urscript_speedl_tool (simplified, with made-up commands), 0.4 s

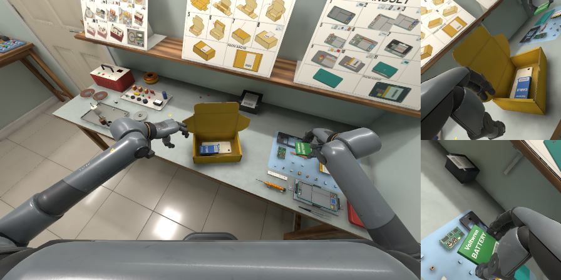R 400 534 344, 3 100 3, 20 -3 98, 55, tips 16 8 124, 27 80 125, 6 80 125, -13 42 57. L -133 530 380, 17 97 16, -71 24 -66, 52, tips 17 -12 124, 27 -81 125, 6 -81 125, -13 -40 66. Base. Head 0 54. Camera 1468, 0 81 58, 100 0 0

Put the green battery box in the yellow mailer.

right: speedl(in_tool([0.229, -0.001, -0.009, 0.05, 0.02, -0.28]), a=5)
right: rq_move(148)
right: set_thumb([0.000, 0.000, 0.000])
right: set_index([0.000, 0.000, 0.000])
right: set_middle([0.000, 0.000, 0.000])
right: set_ring([0.000, 0.000, 0.000])
left: speedl(in_tool([0.000, 0.000, 0.000, 0.00, 0.00, 0.00]), a=5)
left: rq_move(117)
left: set_thumb([0.000, 0.000, 0.000])
left: set_index([0.000, 0.000, 0.000])
left: set_middle([0.000, 0.000, 0.000])
left: set_ring([0.000, 0.000, 0.000])
set_base([0.000, 0.000, 0.000])
set_head([0.00, 0.00])
